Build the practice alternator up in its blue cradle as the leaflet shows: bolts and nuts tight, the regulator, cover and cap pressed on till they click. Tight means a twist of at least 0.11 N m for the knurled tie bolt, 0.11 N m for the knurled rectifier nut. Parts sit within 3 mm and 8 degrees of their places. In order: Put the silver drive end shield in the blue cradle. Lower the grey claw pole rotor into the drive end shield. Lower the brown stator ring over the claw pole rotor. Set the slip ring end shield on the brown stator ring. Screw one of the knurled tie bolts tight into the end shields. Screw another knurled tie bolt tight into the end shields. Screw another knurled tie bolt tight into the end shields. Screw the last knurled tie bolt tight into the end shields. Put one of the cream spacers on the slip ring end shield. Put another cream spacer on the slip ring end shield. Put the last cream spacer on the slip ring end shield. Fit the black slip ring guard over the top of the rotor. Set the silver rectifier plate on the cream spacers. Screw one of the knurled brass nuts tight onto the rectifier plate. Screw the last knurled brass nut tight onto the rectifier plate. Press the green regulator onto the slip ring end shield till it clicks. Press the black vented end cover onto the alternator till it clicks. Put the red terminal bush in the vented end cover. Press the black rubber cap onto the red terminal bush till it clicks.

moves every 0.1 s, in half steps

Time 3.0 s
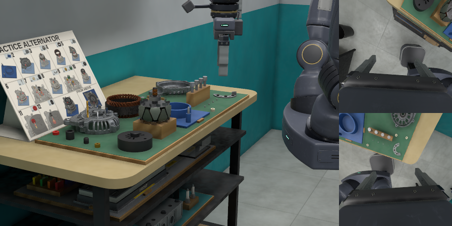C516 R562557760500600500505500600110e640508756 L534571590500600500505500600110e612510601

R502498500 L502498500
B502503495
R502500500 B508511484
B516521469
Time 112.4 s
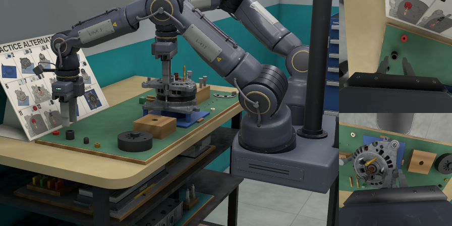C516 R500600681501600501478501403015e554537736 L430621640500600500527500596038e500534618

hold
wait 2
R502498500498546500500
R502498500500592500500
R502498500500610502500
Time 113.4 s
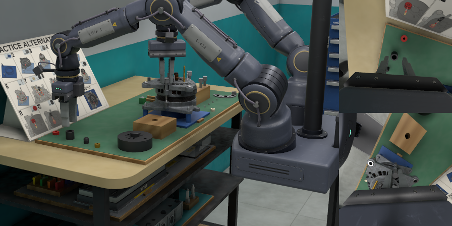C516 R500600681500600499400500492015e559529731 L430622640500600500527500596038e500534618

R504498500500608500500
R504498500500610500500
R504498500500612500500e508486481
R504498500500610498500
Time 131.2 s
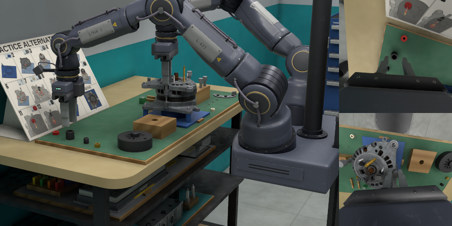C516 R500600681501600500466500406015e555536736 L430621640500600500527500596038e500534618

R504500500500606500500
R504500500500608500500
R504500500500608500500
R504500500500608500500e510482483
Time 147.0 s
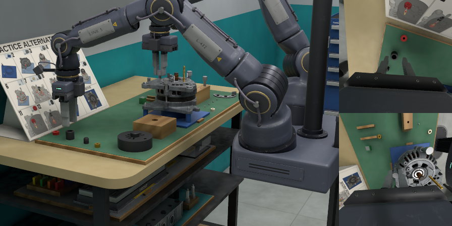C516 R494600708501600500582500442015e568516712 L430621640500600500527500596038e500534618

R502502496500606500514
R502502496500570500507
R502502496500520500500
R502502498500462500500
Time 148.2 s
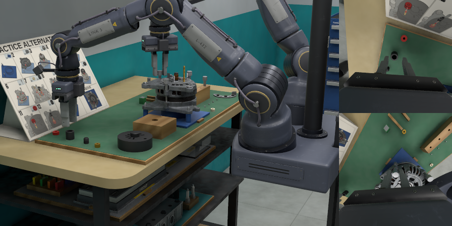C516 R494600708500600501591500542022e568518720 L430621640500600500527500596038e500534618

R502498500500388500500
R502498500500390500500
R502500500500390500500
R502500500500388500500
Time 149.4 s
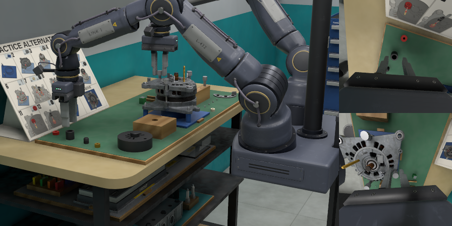C516 R494600708500600500402500520022e566526736 L430622640500600500527500596038e500534618

R504498500500388500500
R504500500500388500500
R502500502500388500500
R502500500500386500500
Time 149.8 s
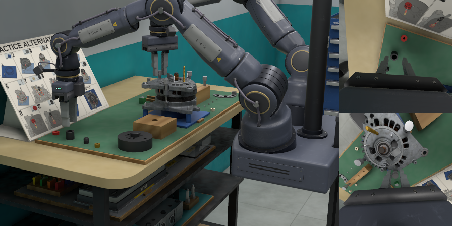C516 R494600708500600500420500441022e565530740 L430621640500600500527500596038e500534618

R502498500500396500478e491524523
R504500500500440500500
hold
R502498500
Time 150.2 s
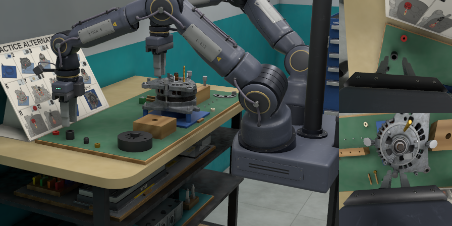C516 R494600708501600500456500410018e563533743 L430621640500600500527500596038e500534618

hold
hold
hold
hold
R502498498500548502500
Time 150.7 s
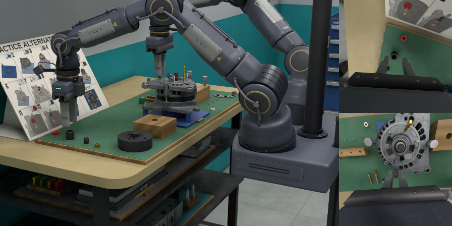C516 R494600708501600500453500412015e563533743 L430621640500600500527500596038e500534618

R502498498500594502500
R502498498500612500500
R502498498500612500500
R502498498500608500500
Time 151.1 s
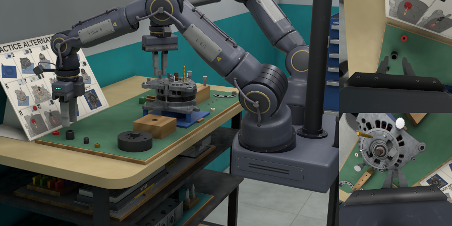C516 R494600708500600500404500474015e565529739 L430621640500600500527500596038e500534618

R502498498500612500500
R502498498500612500500
R502498498500612500500e502488482
R502498500500608500500
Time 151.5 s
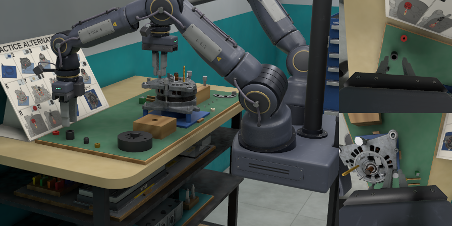C516 R494600708500600500415500553015e566525734 L430621640500600500527500596038e500534618

R502498500500610500500
R502498498500612500500
R502498498500612500500
R504498498500612500500
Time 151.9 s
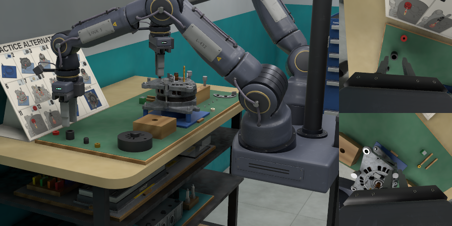C516 R494600708500600500482500598015e567522729 L430621640500600500527500596038e500534618

R504498498500608500500
R504498498500610500500
R504498498500610500500
R504498498500610500500
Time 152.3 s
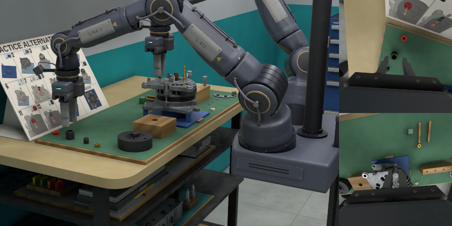C516 R494600708500600500560500580015e568519723 L430621640500600500527500596038e500534618

R504498498500612500500e497496478
R504498498500610500500
R504498498500612500500
R504498496500612500500
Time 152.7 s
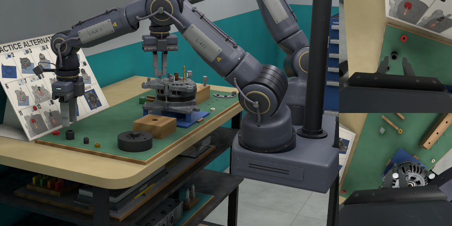C516 R494600708500600500600500510015e568518718 L430621640500600500527500596038e500534618

R502498496500610500500
R502498496500610500500
R502498496500612500500
R502498496500610500500
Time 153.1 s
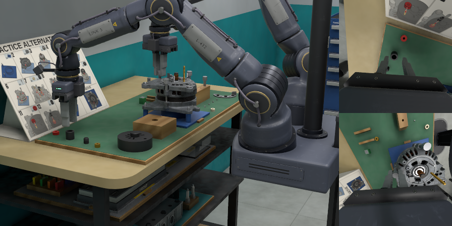C516 R494600708501600500574500433015e568516711 L430621640500600500527500596038e500534618

R502498496500602500514
R502498498500566500507
R502498498500520500500
R502498498500460500500
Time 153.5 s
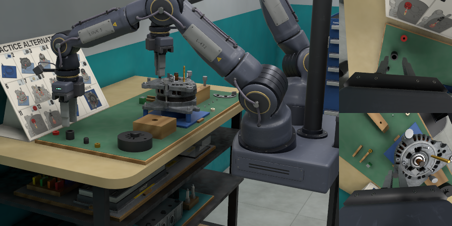C516 R494600708501600500547500412021e568516707 L430621640500600500527500596038e500534618

R502498498500412500500
R502498502500392500500
R502498502500386500500e499508538
R502500500498388500500
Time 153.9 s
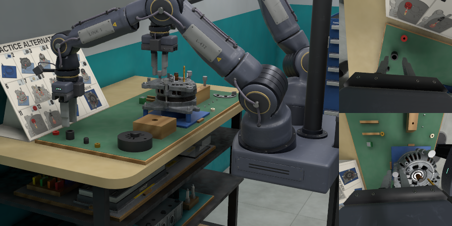C516 R494600708500600501596500472022e568517713 L430622640500600500527500596038e500534618

R504500500498388500500
R504498502500390500500
R502498502500388500500
R502498500500388500500
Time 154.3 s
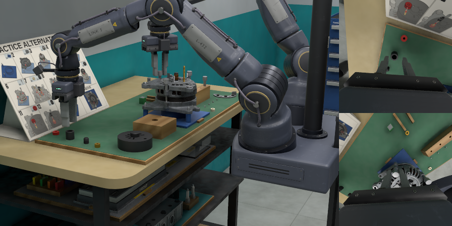C516 R494600708500600500586500552022e568518720 L430621640500600500527500596038e500534618

R502500500500388500500
R502500500500388500500
R502500500500390500500
R502498500500390500500
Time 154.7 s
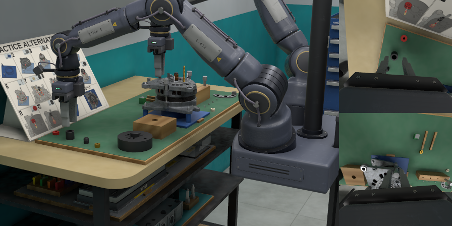C516 R494600708500600500519500598022e568520725 L430622640500600500527500596038e500534618

R504498502500388500500
R502498502500388500500
R502500500500390500500
R502500500500390500500e491518529
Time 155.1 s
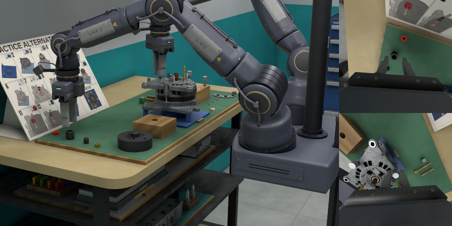C516 R494600708500600500440500580022e567523730 L430622640500600500527500596038e500534618

R504500500500388500500
R504498500500388500500
R502498500500390500500
R502498500500388500500
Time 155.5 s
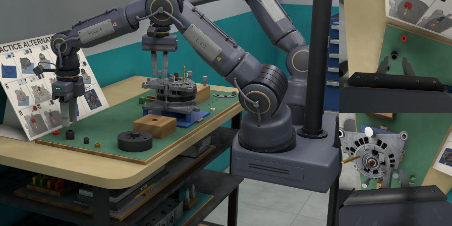C516 R494600708500600500400500509022e566526736 L430622640500600500527500596038e500534618

R502500500500390500500
R502500500500390500500
R502500502500386500500
R502498502500388500500e491526525
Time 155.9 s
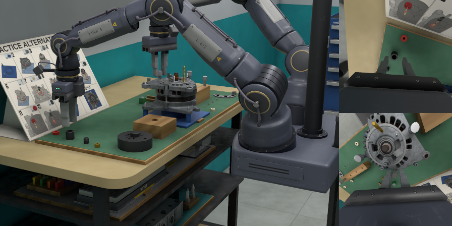C516 R494600708500600500427500432022e564530740 L430622640500600500527500596038e500534618

R502498500498398500478
R504500500500440500500
R504498500
hold
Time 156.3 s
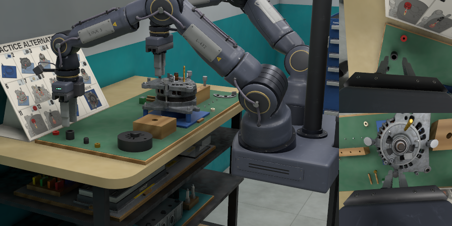C516 R494600708500600500456500410015e564533743 L430621640500600500527500596038e500534618

hold
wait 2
R502498498500548500500
R502500498500594500500
R502500498500612500500
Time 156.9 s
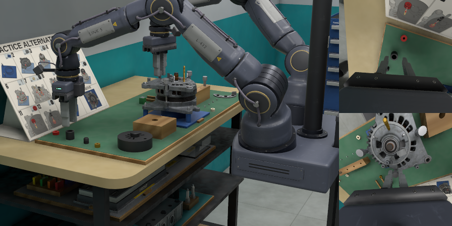C516 R494600708500600500422500437015e564531741 L430621640500600500527500596038e500534618

R502500498500612500500
R502500498500612500500
R502500498500612500500
R502500498500612500500e502488482
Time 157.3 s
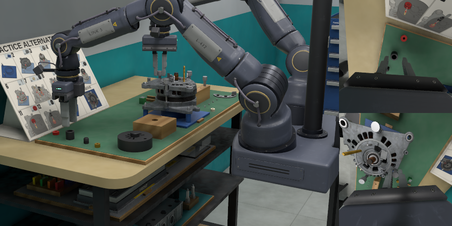C516 R494600708500600500401500515015e566527736 L430621640500600500527500596038e500534618

R502500498500608500500
R502500498500612500500
R502500498500610500500
R502500498500612500500
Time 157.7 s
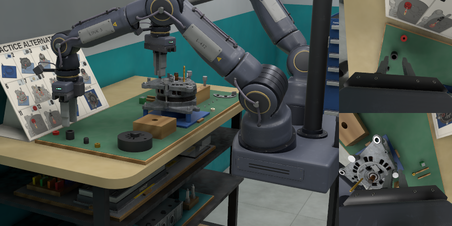C516 R494600708500600500444500583015e567523732 L430621640500600500527500596038e500534618

R502500498500610500500
R502500498500612500500
R502500498500610500500
R502500498500612500500
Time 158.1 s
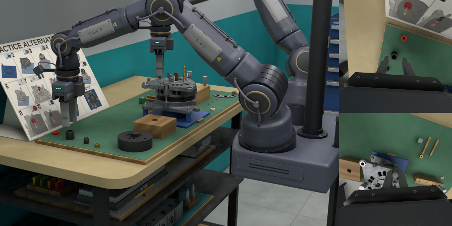C516 R494600708500600500523500597015e568520726 L430621640500600500527500596038e500534618

R502500498500608500500
R502500498500610500500e498494480
R502500498500612500500
R502500498500610500500
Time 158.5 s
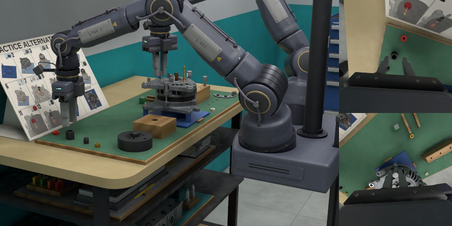C516 R494600708500600500587500550015e568518721 L430621640500600500527500596038e500534618

R502500498500610500500
R502500498500612500500
R502500498500610500500
R502500498500612500500
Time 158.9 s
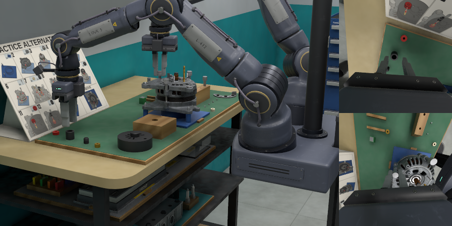C516 R494600708500600500595500470015e568517715 L430622640500600500527500596038e500534618

R502500498500612500500
R502500498500612500500
R502500498500602500515
R502498498500566500507
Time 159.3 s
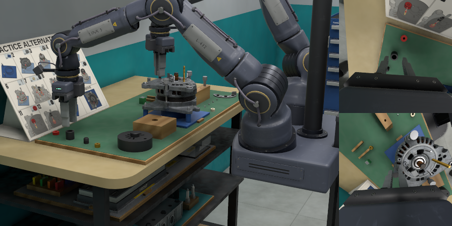C516 R494600708500600500547500412015e568516708 L430621640500600500527500596038e500534618

R502498498500522500500
R502498498500462500500
R502498498500412500500
R502498498500390500500e498508536
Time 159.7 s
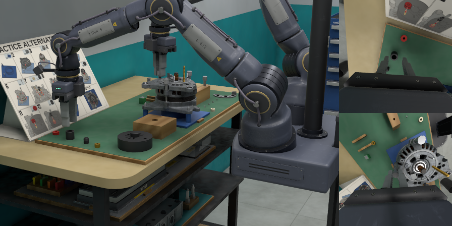C516 R494600708500600500575500434015e568516710 L430621640500600500527500596038e500534618

R502498498500386500500
R502498500500386500500
R504498502500386500500
R504500502500386500500
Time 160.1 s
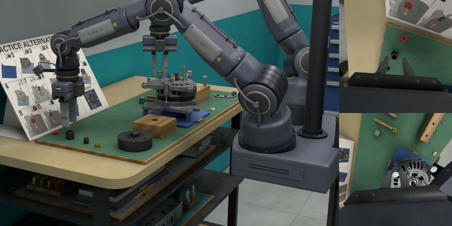C516 R494600708500600501599500512022e568517717 L430621640500600500527500596038e500534618

R502500502500390500500
R502498502500386498500
R502498500500388500500
R502500500500388500500
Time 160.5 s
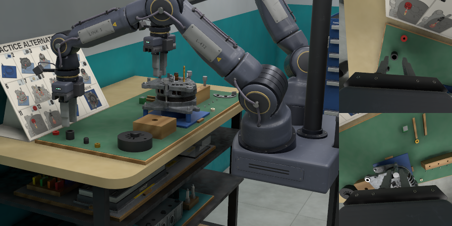C516 R494600708500600500557500582022e568519722 L430622640500600500527500596038e500534618

R504498500500390500500
R502498500500390500500
R502500502500388500500
R502500502500390500500
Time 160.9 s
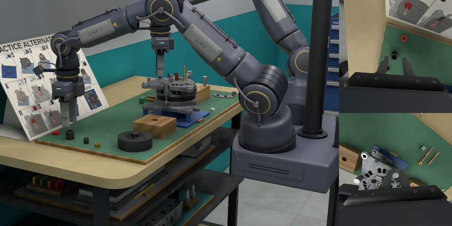C516 R494600708500600500478500598022e567521728 L430622640500600500527500596038e500534618

R502500500500388500500e492518531
R504498500500386500500
R502498500500388500500
R502498500500390500500
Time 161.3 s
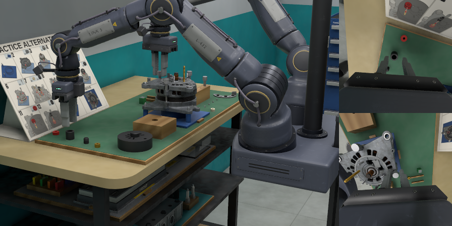C516 R494600708500600500413500549022e566525733 L430622640500600500527500596038e500534618

R502500500500390500500
R502500500500388500500
R504498500500390500500
R504498500500390500500
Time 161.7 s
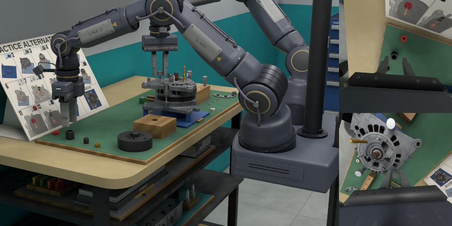C516 R494600708500600500405500468022e565528738 L430622640500600500527500596038e500534618

R502500500500390500500
R502500502500388500500e491526525
R502498500500396500478
R502500500500436500500
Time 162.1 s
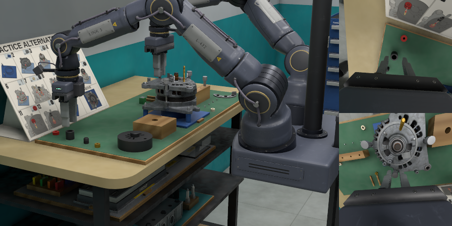C516 R494600708501600500454500411022e563533742 L430622640500600500527500596038e500534618

R502498500500480502500
hold
R504498500500502500500
hold
hold
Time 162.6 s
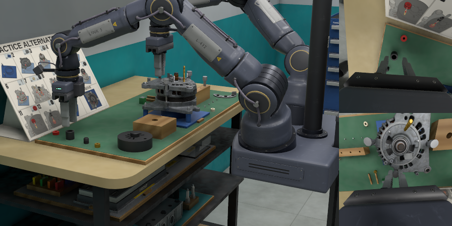C516 R494600708500600500456500410015e564533743 L430621640500600500527500596038e500534618

hold
hold
R502500498498548500500
R502500498498594500500
R502500498500610500500
